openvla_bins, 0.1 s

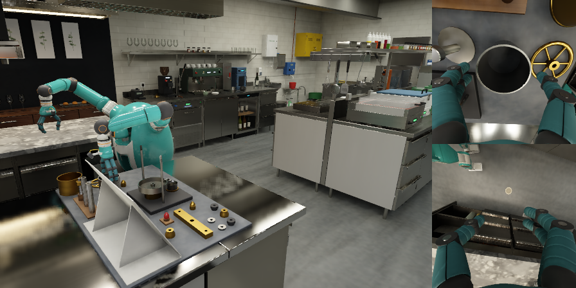R -1019 -91 1760, -1 96 29, -56 24 -79, 67, tips 0 -43 145, 12 42 146, -12 41 147. L -518 147 1375, 1 95 30, -65 -22 73, 115, tips 0 67 145, 12 -66 146, -12 -65 146. Base. Camera 658, 0 -95 -30

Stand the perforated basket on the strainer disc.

128 128 128 128 128 128 136 128 128 128 128 128 128 128 128 128 128 131 129 128 128 128 233 128 128 128 128 128 128 128 128 128 128 128 128
